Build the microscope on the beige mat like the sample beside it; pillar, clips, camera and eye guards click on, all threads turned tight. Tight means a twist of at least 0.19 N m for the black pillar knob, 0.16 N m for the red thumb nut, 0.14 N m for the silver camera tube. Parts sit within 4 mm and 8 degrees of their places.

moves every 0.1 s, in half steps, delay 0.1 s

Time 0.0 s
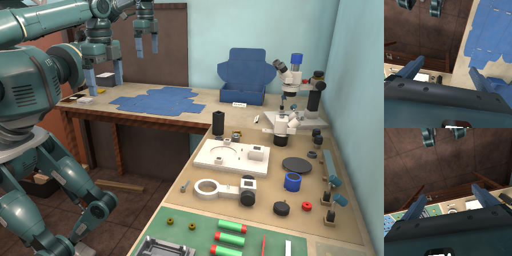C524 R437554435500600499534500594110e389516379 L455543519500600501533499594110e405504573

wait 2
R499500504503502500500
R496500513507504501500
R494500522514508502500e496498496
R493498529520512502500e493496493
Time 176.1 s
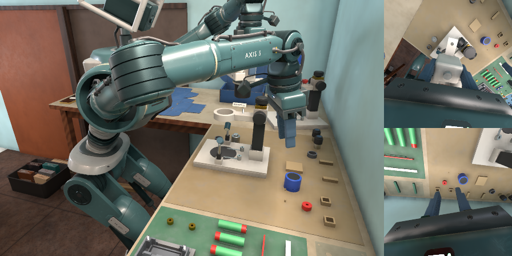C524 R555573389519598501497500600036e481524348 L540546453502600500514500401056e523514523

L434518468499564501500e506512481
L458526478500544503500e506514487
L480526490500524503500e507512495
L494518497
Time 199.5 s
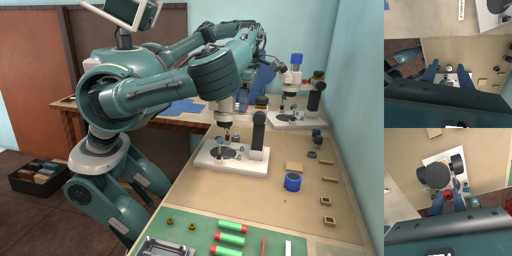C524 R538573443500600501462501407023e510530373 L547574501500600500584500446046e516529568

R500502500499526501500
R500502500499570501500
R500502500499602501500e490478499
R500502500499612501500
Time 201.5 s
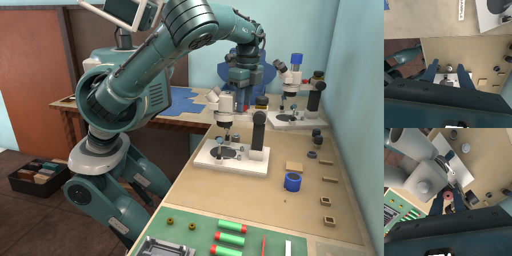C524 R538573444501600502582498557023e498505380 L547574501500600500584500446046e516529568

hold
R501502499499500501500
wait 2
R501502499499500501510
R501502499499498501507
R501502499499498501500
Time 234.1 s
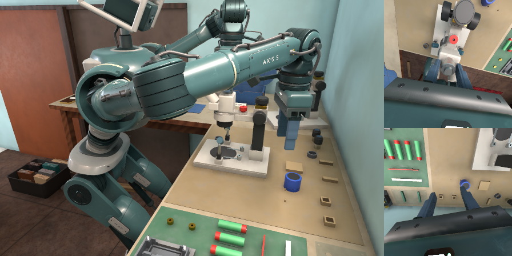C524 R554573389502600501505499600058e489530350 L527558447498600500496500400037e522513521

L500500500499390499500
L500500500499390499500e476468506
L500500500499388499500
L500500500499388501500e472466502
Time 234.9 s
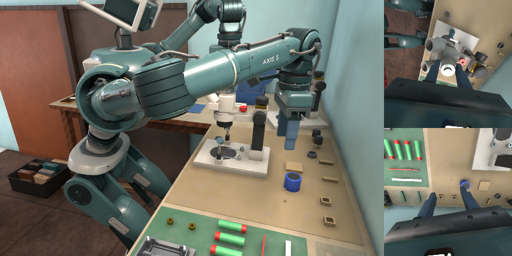C524 R554573389502600501505499600058e489530350 L526558447502600498600498505037e511499522

L500500500499390501500
L500500500499390501500
L500500500499390501500e491492492
L500500500499390501500e498500496
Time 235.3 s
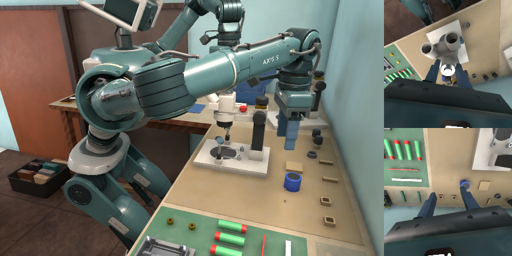C524 R554573388501600501505499600058e489530350 L526558447503600499564499577037e506494519

L500500500499388501500e500500497
L499500499499388501500e500502497
L499500499499388501500e501502499
L500500500499390501500e506504500
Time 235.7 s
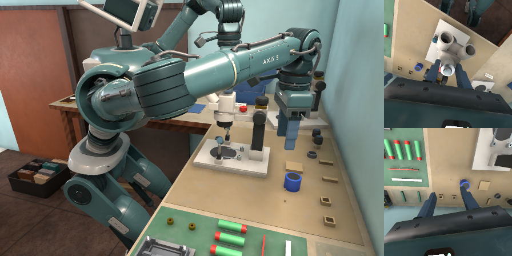C524 R554573388502600501505499600058e489530350 L526558447502600499486501599037e505495519

L500500500499390501500e503500500
L500500500499396501463e500500500
L500500500499436499500
L500500500500476500500
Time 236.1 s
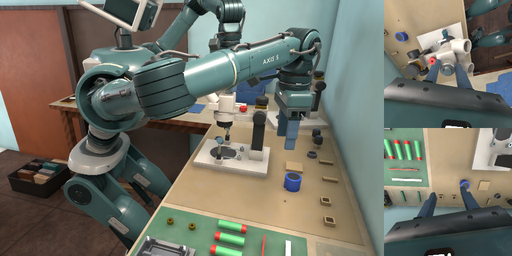C524 R554573389502600501505499600058e489530350 L526558447501600499425501567033e506495519

L499500501500496500500
hold
hold
L499500501500548500500
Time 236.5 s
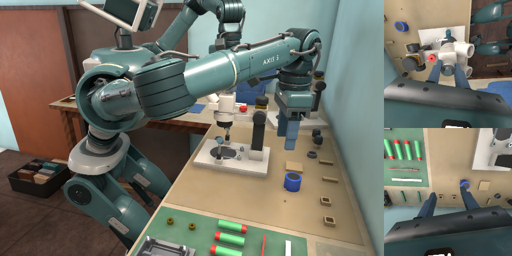C524 R554573388501600501505499600058e489530350 L526558446501600499419502558030e505495519

L499500501501594499500
L499500501501612499500e536532511
L499500501501610499500
L500500500501610499500e530530505
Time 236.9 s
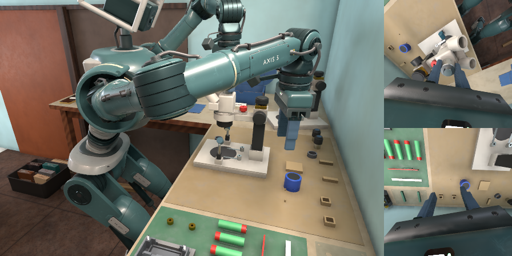C524 R554573388502600501505499600058e489530350 L526558447502600499461501592030e511499520

L500500500501612501500
L500500500500612500500e526530504
L500500500500612500500
L500500500503610500500
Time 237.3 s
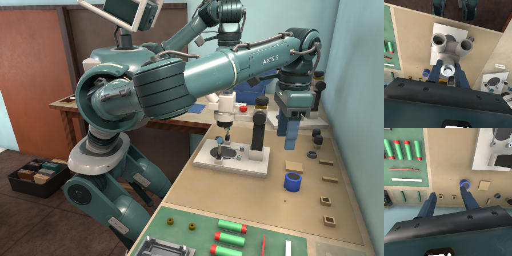C524 R554573389502600501505499600058e489530350 L526558447502600499550500586030e519508522

L499500499501612499500e521528497
L499500499500610500500
L499500499501610501500e517528496
L499500499503612500500
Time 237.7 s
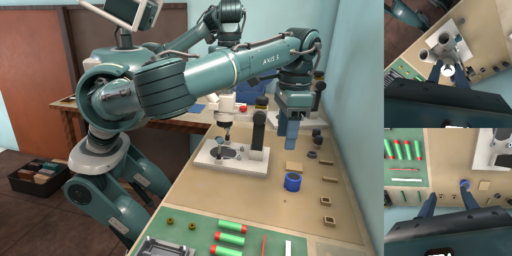C524 R554573389502600501505499600058e489530350 L526558447502600499598498522030e523514521

L499500499501612499500e515526495
L499500499501612501500
L497498497503612500500
L497500497501612499500e509522492
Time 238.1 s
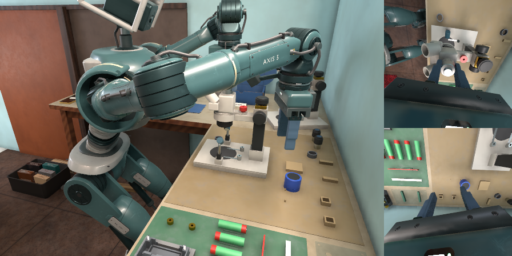C524 R554573389502600501505499600058e489530350 L527558447502600499581498442030e527521520

L496500499503612500500e500500500
L496500499503612500500e499498501
L497500500503612500500e499498501
L496500502503612500500e500500500
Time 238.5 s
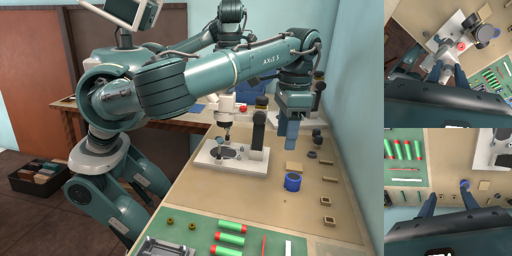C524 R554573388501600501505499600058e489530350 L527558447502600499523499403030e527522520

L496500502503610500500e501502499
L496500502503610500500e499498501
L496500502503612500500e500502500
L497500503503612500500
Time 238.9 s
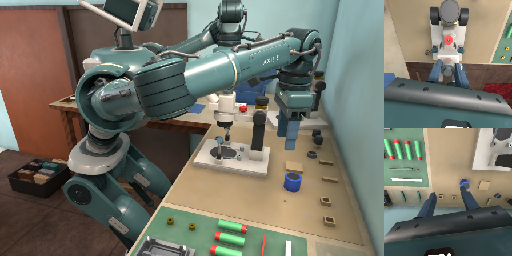C524 R554573388501600501505499600058e489530350 L527558447502600499435500424030e527522520

L497500503501604499500
L497500503501566499500e504510498
hold
hold
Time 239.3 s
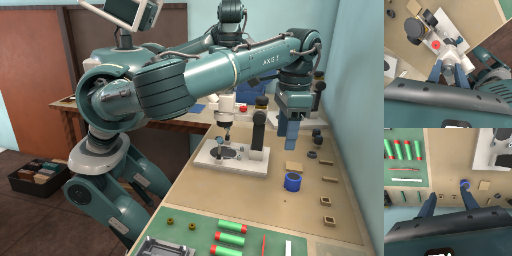C524 R554573388501600501505499600058e489530350 L527559447501600499403501474030e528525519

hold
L497500503500500500510
L497500503500500500507
hold
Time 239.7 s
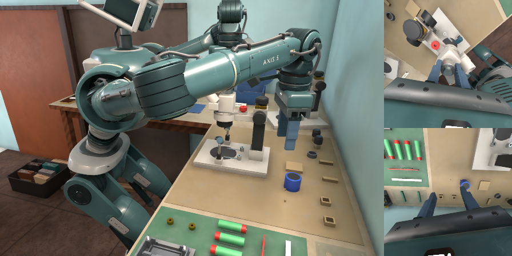C524 R554573389502600501505499600058e489530350 L526558447501600499403501475040e528525519

hold
L500500500500472500500
L500500500500426500500
L500500500500394500500e489476506
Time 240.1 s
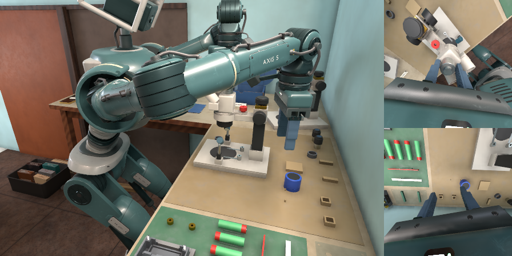C524 R554573389502600501505499600058e489530350 L526558447501600499408501460037e528524519

L500500500499384501500
L500500500497380500500e486470509
L501500501499382499500
L500500500499382501500e483468504
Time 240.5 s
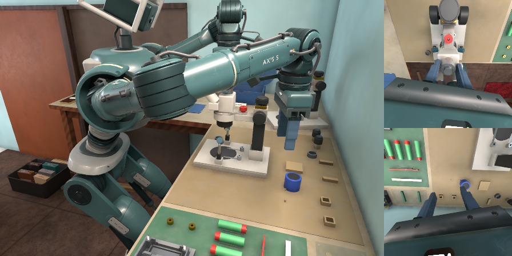C524 R554573388501600501505499600058e489530350 L526559447502600499461500408037e526519521

L500500500499382501500
L500498500497380500500e480468504
L500500500497382500500
L500500500499382501500e477468501
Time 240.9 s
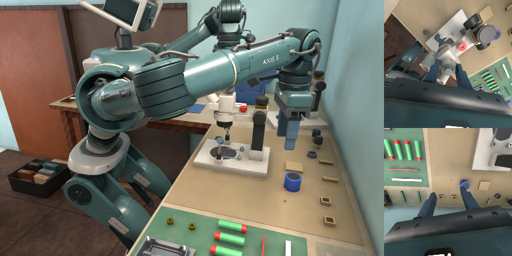C524 R554573389501600501505499600058e489530350 L526558447502600499556498417037e521511522

L500500500499380501500
L500500500499382501500e474466499
L500500500499382501500
L500500500500382500500e470466495
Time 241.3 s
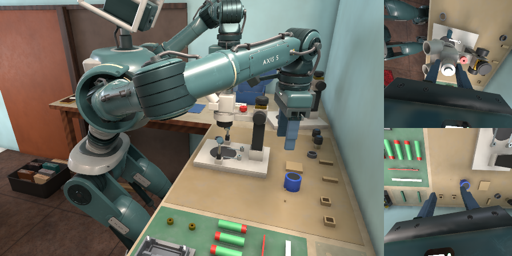C524 R554573388502600501505499600058e489530350 L526558447501600499600499491037e516504522

L500500500500380500500
L500500500497380500500e466466493
L500500500497382500500
L500498500497382500500e461466489
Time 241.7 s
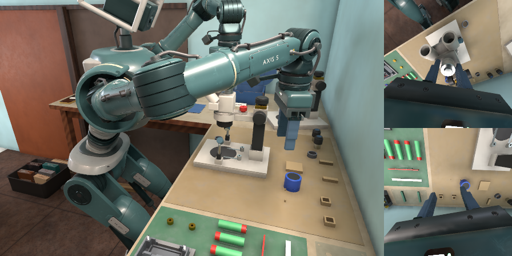C524 R554573388501600501505499600058e489530350 L526558447501600499578499563037e510499520

L500500500499382501500e474478490
L499500501499382501500e493494496
L500500500497382500500e503502500
L499500499499382499500e503502500
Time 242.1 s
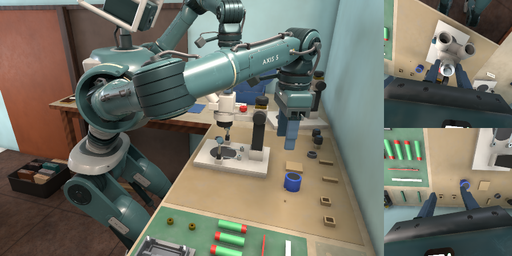C524 R554573388502600501505499600058e489530350 L526558447501600499500501600037e505494519

L499500499500382500500e501502499
L499500499499408501463e504504501
L500500500499454501500
hold
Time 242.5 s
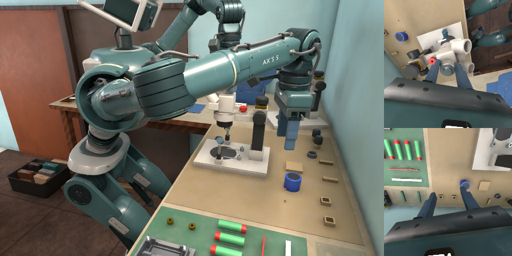C524 R554573388501600501505499600058e489530350 L526558447501600499425502566037e506495519

hold
hold
hold
hold
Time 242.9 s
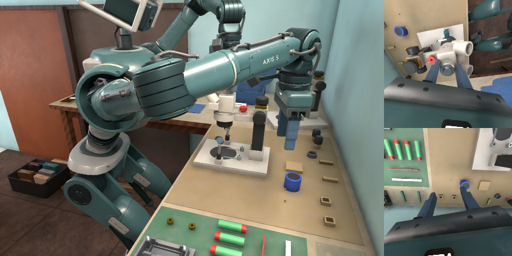C524 R554573388502600501505499600058e489530350 L526558447501600499424502565032e506495519

hold
hold
hold
L499500501501546499500
L499500501501592499500
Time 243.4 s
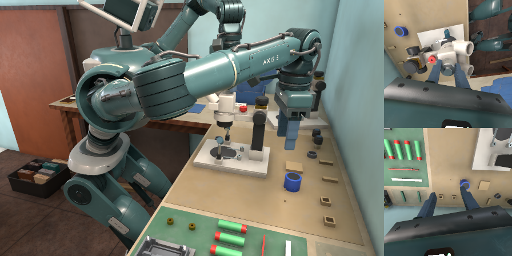C524 R554573388502600501505499600058e489530350 L526558447502600499427502568030e507496519

L499500501501608499500e535530509
L499500501501610499500
L499500501503608500500e529530507
L500500500501608501500
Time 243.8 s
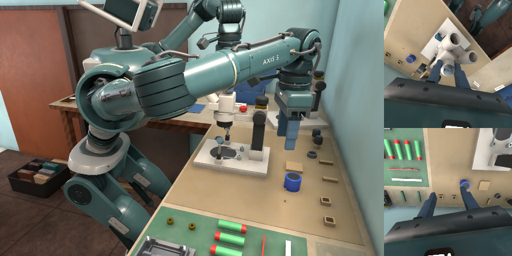C524 R554573388502600501505499600058e489530350 L526558447502600499498501600030e514503521

L500500500500610500500e526530504
L500500500501610499500
L500500500503610500500
L500498500501608501500e520528499
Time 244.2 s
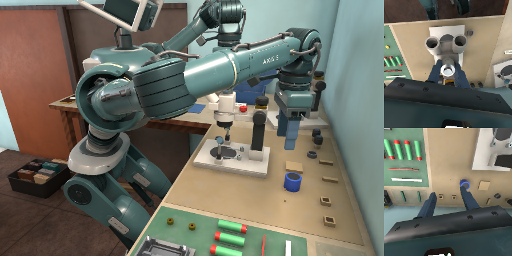C524 R554573388502600501505499600058e489530350 L526558447502600499571499570030e520510522

L499498499500610500500
L499500499501610499500
L499498499503610500500e515526495
L499498499503610500500
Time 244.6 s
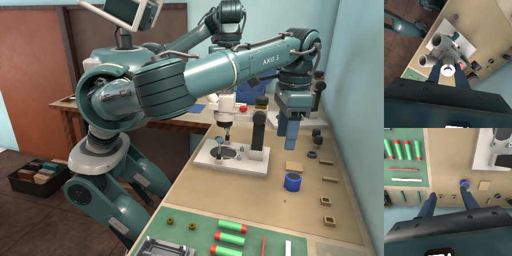C524 R554573389501600501505499600058e489530350 L527559447502600499600498496030e524516521

L497500500501608499500
L497500500501608499500e512524495
L497498500503610500500
L497500500503612500500e503508497
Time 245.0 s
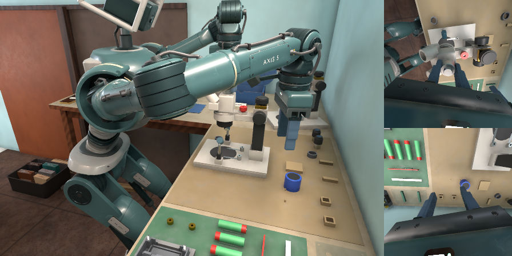C524 R554573388501600501505499600058e489530350 L527559447502600499573498432030e526521520

L497500500503610500500e499498499
L497500500503610500500e500500500
L497500500503610500500e499496501
L496500502503610500500
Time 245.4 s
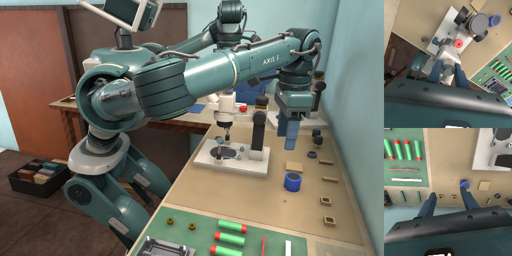C524 R554573388501600501505499600058e489530350 L527559447502600499500499400030e527522520

L497500503501610499500e499498501
L497500503503612500500e499496501
L497500503503610500500
L497500503503602500500e507518495
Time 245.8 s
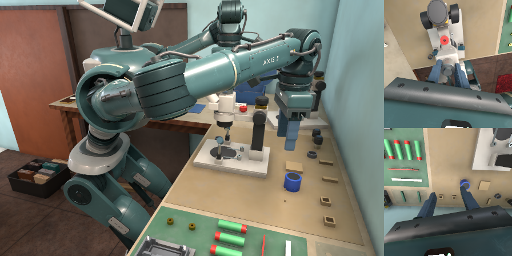C524 R554573388502600501505499600058e489530350 L527559447502600499420501440030e528524520

L497500503501564499500
L497500503501524499500
hold
hold
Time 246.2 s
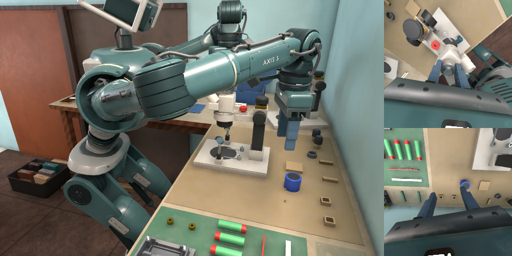C524 R554573388501600501505499600058e489530350 L527559447501600499403501475030e528525519

L499500504500498500510
L499500504500498500507
hold
L500500500
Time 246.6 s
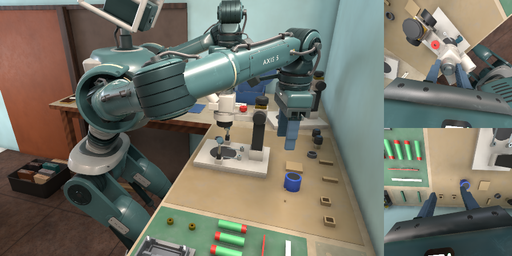C524 R554573389502600501505499600058e489530350 L527559447501600499403501475037e528525520

L500500497501492499500
L499500499500452500500
L500500500499406501500e492478506
L501500501499384501500
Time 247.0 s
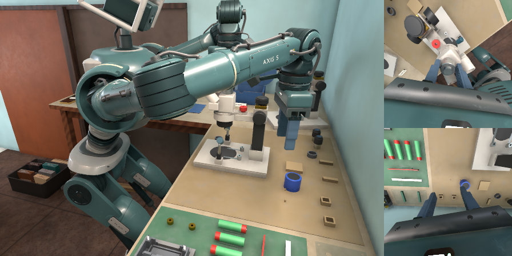C524 R554573388502600501505499600058e489530350 L526559447501600499412501452037e527523520

L500500500499382501500e486470506
L500500500499382499500
L500500500499380499500e483470507
L500500500499382501500
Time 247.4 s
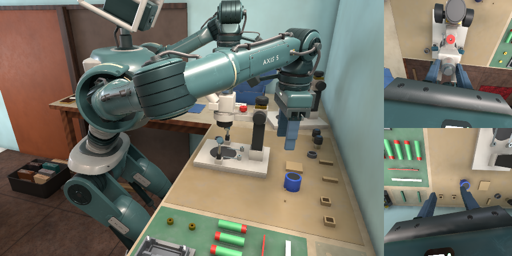C524 R554573388501600501505499600058e489530350 L527559447502600500471500404037e525518521

L500500500499382501500e480468504
L500500500497380500500
L500500500497380500500e478468504
L500500500499384501500
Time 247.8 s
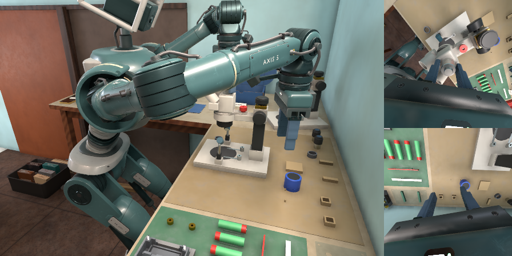C524 R554573388502600501505499600058e489530350 L526559447502600499565498424037e520510522

L500498500499382501500e474466499
L500500500499382501500
L500500500499382499500e471466496
L500500500500382500500e467464495
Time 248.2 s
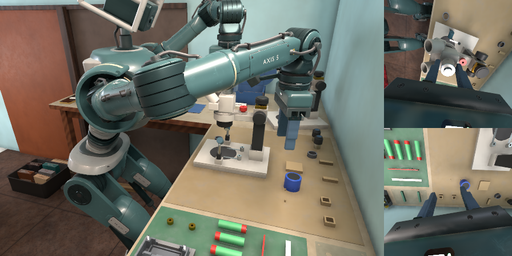C524 R554573389502600501505499600058e489530350 L526559447501600499600499502037e514503521

L499500499499382501500
L500500500497382500500e464468492
L500500500497380500500
L500498500497382500500
